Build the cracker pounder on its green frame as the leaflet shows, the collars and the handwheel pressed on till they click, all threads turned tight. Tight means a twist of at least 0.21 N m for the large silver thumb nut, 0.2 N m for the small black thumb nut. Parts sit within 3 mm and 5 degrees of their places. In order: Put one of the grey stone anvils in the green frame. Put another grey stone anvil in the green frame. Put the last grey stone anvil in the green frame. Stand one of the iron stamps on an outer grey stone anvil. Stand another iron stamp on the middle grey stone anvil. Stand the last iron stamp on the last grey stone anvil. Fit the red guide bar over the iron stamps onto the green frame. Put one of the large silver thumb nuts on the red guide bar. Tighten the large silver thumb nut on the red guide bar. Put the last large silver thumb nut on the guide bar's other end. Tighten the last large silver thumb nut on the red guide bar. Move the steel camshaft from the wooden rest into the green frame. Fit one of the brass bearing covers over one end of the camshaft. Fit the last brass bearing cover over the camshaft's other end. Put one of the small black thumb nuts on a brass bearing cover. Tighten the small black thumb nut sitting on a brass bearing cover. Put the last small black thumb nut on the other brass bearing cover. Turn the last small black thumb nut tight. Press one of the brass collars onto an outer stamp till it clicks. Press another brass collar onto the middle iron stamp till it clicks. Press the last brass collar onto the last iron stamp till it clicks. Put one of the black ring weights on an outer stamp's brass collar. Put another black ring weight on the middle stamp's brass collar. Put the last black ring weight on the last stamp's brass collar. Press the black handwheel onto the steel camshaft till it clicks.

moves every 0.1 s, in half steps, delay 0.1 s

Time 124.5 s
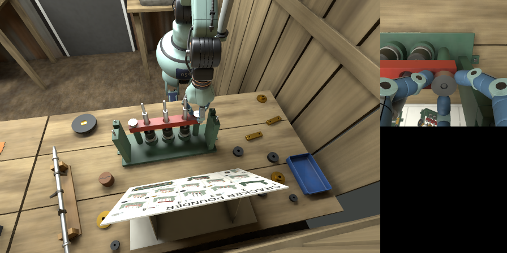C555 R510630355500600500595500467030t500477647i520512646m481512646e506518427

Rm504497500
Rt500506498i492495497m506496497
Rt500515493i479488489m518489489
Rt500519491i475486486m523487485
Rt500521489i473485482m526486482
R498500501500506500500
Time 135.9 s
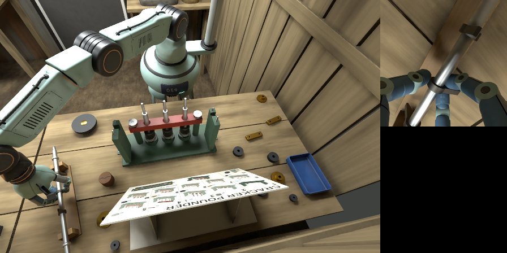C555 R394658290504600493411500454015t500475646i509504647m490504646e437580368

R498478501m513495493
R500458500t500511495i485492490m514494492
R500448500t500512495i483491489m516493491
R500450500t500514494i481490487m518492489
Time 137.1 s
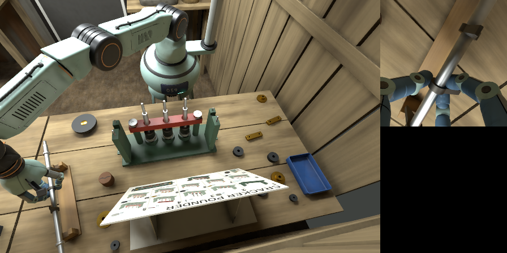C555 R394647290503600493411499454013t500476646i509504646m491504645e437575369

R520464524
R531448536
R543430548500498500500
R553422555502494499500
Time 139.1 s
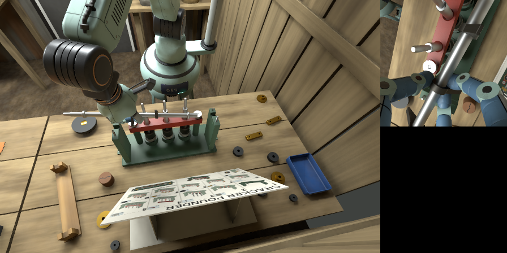C555 R465608334506594534505534406013t500478645i509506646m492506646e478519393

R568540521507484492500
R552542515
R530532508
R512520503
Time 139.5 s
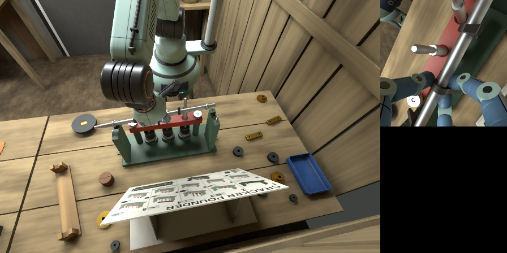C555 R478616338506592539516538409013t500479645i510506647m492507646e481520392

R504508500
hold
hold
Rt501510495i479491487
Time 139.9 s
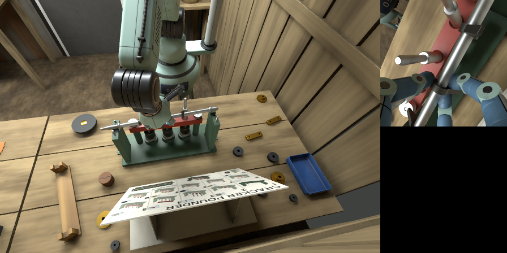C555 R479619338506592539516538409013t500479645i510506647m492507646e482521391

hold
R498498501498504501500
R498500501499508503500
R499502503
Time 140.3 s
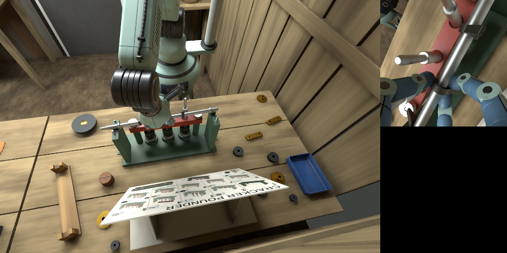C555 R479619338507592538515537408013t500479645i510506647m492507646e482520392

R500504500501504502500
R500506500
R500506500
R500506500
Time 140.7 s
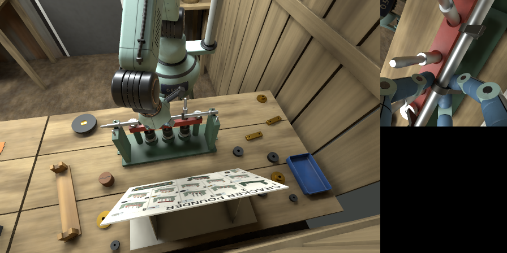C555 R479621339507592538511538408013t500479645i510507647m492507646e482521391

R500506500t501509496i478491486
R500508500
R500508500
R500506500
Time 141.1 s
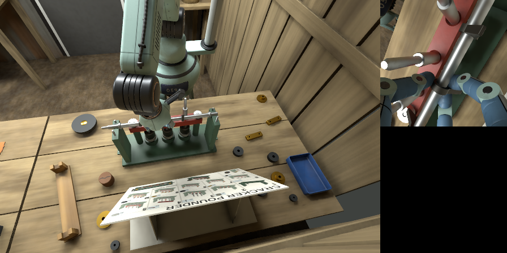C555 R479622339506592538511538408013t500479645i509507647m492507646e482521390

R500506500
R500508500
R500508500
hold
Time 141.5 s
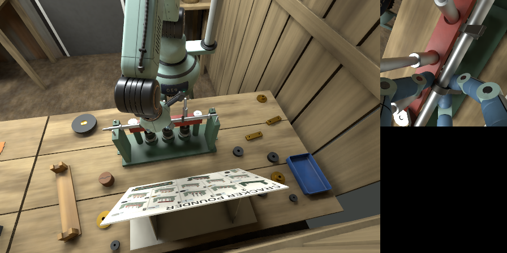C555 R479625339506592538511538408013t500479645i509506647m492507646e482522389

hold
Rt501508496i477493486
hold
R500504500t501506497i483494490m514495492
R500502500t500502499i494498497m505498497
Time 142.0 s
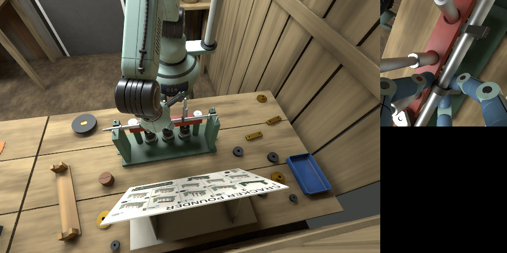C555 R479625339507592538511538408012t500479645i509506647m492506646e482522389

Rt500499500i501501500m499501500
R499496498t500496500i503502500m498503500
R501492497t500495500i504503500m496503500
R503482492496498500500t500485501i517511499m482510500
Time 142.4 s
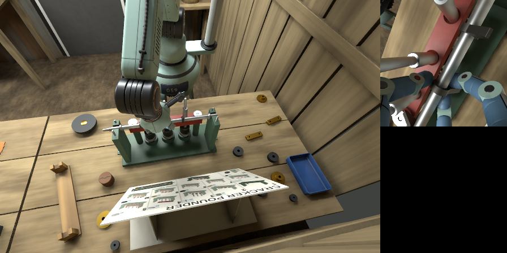C555 R479625339507592538511538408018t500477645i512507647m489508646e481522389

R504472480491496500500t500489501i519511498m480510500
R509470454485490501500t500496501i512507499m487506500
R513478425478486500500t500503501i503501501m496501501
R515502411478486500500i499499501
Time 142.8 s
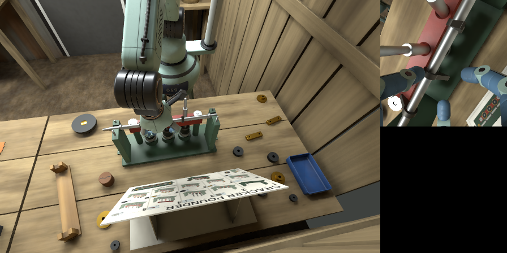C555 R481619331505595530516529406050t500466646i528517646m472516646e482521390

R513522412480488501500
R509530431
R505526455496498500500m501500500
R502514477497500499500
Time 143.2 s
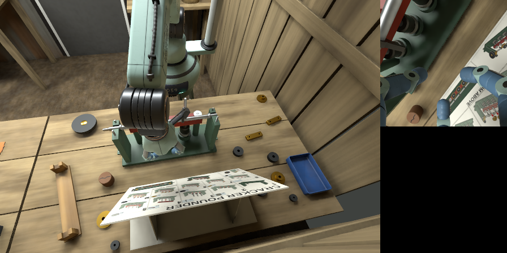C555 R483624313503598521523519405047t500469647i527516647m473516647e484530381

hold
hold
hold
R500502500
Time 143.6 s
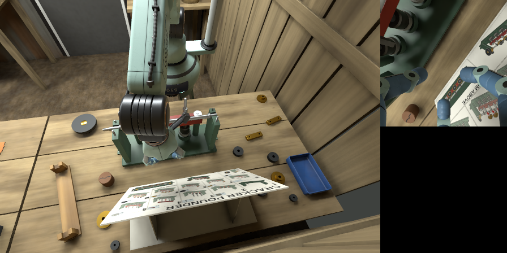C555 R483625312503598520523518404046t500469647i527516647m473516647e484530381

B500504500
B500510500
B500516500
B500522500
